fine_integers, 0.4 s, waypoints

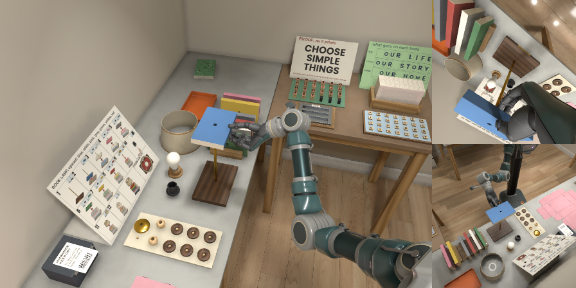R 656 -478 299, 97 24 6, 5 5 -100, 15, tips 14 33 124, 23 62 125, 7 63 124, -10 43 56, -22 42 51. Base. Camera 247 275 1054, 38 -61 -69, -85 -52 -1
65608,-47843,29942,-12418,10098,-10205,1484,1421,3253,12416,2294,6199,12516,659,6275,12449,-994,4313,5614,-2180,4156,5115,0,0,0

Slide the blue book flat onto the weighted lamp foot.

65617,-47783,29673,-12587,10089,-10129,272,1432,3134,12424,2295,6307,12523,644,6372,12450,-1006,4339,5602,-2115,4067,5185,-1,6,0
